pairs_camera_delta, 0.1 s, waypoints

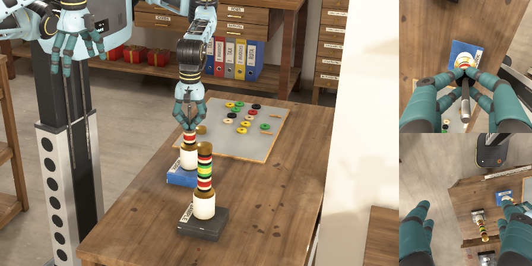R -291 -173 1385, -1 88 47, 52 -40 76, 112, tips 19 -66 131, 19 66 131, -19 66 131, -19 -66 131. L -29 -30 1679, -2 89 45, -100 -6 7, 2, tips 20 8 129, 19 -11 129, -19 -10 129, -19 10 129. Base. Camera 953, 1 -88 -47

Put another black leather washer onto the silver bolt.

R: position x=+0 y=-1 z=+0 rotation rx=-0.1 ry=+0.0 rz=+0.0 thumb thumb_x=+0 thumb_y=+0 thumb_z=+0 index index_x=+0 index_y=+0 index_z=+0 middle middle_x=+0 middle_y=+0 middle_z=+0 ring ring_x=+0 ring_y=+0 ring_z=+0 | L: position x=+1 y=+7 z=+2 rotation rx=+0.3 ry=+0.0 rz=-0.1 grip=-2 thumb thumb_x=-2 thumb_y=-9 thumb_z=-4 index index_x=+0 index_y=+18 index_z=-9 middle middle_x=+0 middle_y=+16 middle_z=-8 ring ring_x=+0 ring_y=-19 ring_z=-10 | base forward=+0 left=+0 turn_left=+0.0
